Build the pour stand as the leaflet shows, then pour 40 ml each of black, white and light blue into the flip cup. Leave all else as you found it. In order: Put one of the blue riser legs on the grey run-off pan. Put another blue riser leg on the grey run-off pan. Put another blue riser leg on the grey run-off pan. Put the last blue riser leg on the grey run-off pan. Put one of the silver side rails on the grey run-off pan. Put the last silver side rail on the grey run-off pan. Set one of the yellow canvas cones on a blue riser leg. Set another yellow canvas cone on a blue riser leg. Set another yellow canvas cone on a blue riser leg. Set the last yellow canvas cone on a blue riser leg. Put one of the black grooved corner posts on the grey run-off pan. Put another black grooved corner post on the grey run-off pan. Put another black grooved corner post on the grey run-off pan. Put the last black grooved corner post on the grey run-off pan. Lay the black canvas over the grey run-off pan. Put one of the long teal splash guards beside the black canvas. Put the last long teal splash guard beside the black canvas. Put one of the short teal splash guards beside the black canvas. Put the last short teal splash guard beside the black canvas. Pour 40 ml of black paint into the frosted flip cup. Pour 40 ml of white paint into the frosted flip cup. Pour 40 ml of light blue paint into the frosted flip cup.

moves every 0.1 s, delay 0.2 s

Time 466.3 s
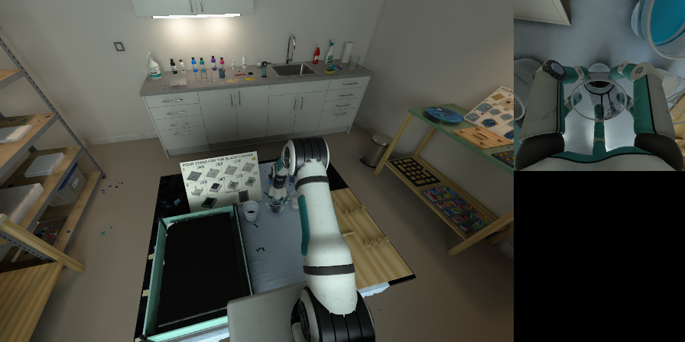C544 R528722417500600500583500444064t500460646i538488646m523532646r476533646l462488646e534582350

Rt500491500i509497500m506507500r494507500l491497500
Rt500491500i509497500m506508500r494507500l491497500
hold
hold
hold
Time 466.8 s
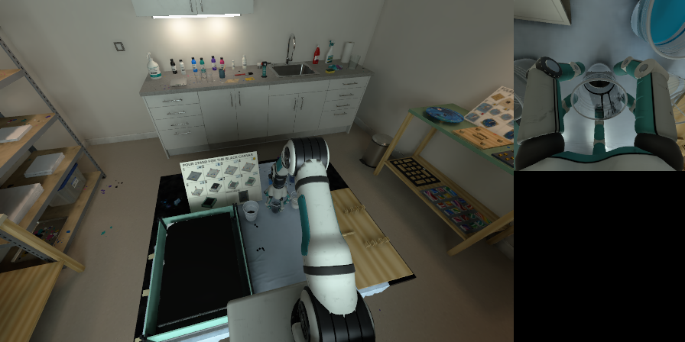C544 R528722417500600500583500444081t500451646i546485646m529539646r471539646l454485646e534582350

R501491499r500501501
R501479499t500499501i501499501l499499501
R503467500t500498500i502499500m501501500r500501500
R507461501t500499500l499499500
R522465505i501500500
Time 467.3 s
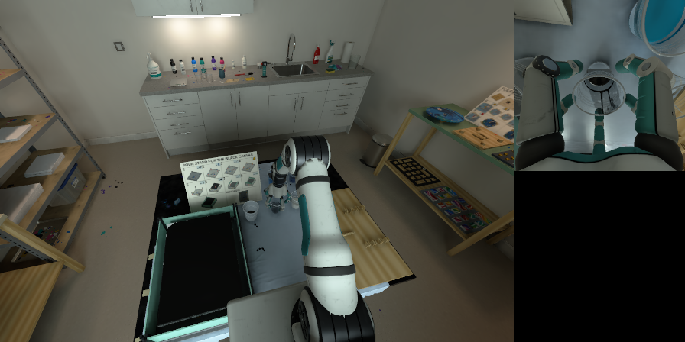C544 R528718417500600500583500444088t500448646i549484646m530542646r469542647l451484646e534579348

R539476508
R550484511
R552487512
R548493510
R541501508
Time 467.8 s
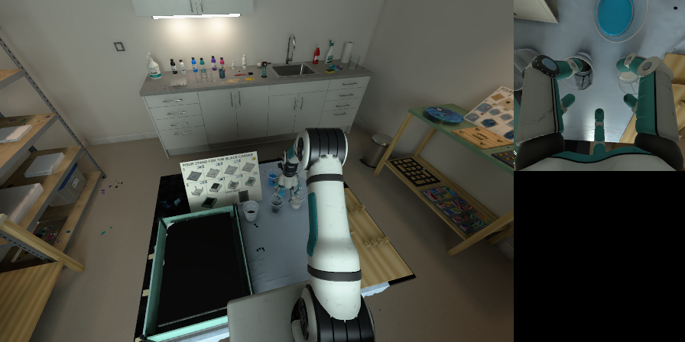C544 R542703420500600500583500444089t500447646i551484647m531542646r469543646l450484646e541572344

R527508505
R511511502
R501510499
R499505499
R500502499
